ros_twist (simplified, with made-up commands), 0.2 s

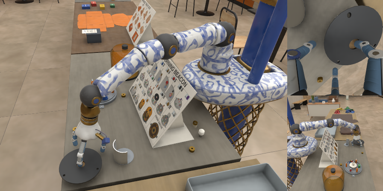R 703 276 35, 18 10 -98, 97 15 20, 110, tips 0 -63 147, 54 31 147, -54 32 146. Base. Camera 635 848 722, -20 -77 -60, -97 23 4

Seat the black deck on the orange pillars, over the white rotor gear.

twist: {linear: {x: 0.000, y: 0.000, z: -0.013}, angular: {x: 0.00, y: 0.00, z: 0.00}}
gripper: {position: 0.110}
thumb: {thumb_x: 0.000, thumb_y: 0.000, thumb_z: 0.000}
index: {index_x: 0.000, index_y: 0.000, index_z: 0.000}
middle: {middle_x: 0.000, middle_y: 0.000, middle_z: 0.000}
cmd_vel: {linear: {x: 0.000, y: 0.000}, angular: {z: 0.00}}
